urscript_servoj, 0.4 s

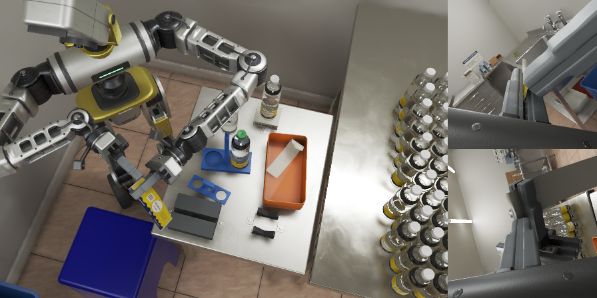R joints 102 46 -85 137 25 -73 -6, 470 -63 372, 93 34 -14, -14 -5 -99, 0. L joints 93 33 -90 101 -30 3 -107, 508 -85 359, 34 -94 0, -60 -22 -77, 2. Torso joints 480. Base. Camera 932 -62 1393, -38 20 -90, 47 88 0
servoj([1.7778, 0.7941, -1.4847, 2.3898, 0.4380, -1.2741, -0.1015]) # right
rq_move(255) # right
servoj([1.6303, 0.5825, -1.5633, 1.7610, -0.5289, 0.0561, -1.8596]) # left
rq_move(251) # left
set_torso([0.480])
set_base([0.000, 0.000, 0.0000])

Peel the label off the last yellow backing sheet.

servoj([1.7778, 0.7944, -1.4852, 2.3895, 0.4352, -1.2751, -0.1025]) # right
rq_move(254) # left
